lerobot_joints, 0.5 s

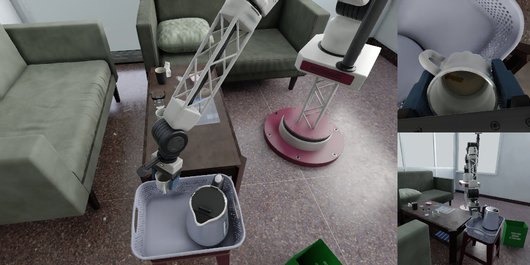R joints -77 61 4 73 11 26 153, 254 1107 173, -2 30 -95, 100 8 1, 67. Camera -111 1356 872, 43 -53 -73, -78 -62 -1
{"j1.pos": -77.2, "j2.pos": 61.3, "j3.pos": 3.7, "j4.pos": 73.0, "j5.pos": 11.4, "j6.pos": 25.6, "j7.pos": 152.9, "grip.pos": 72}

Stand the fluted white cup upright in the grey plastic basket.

{"j1.pos": -78.9, "j2.pos": 64.6, "j3.pos": 3.0, "j4.pos": 68.7, "j5.pos": 10.3, "j6.pos": 26.8, "j7.pos": 156.3, "grip.pos": 61}
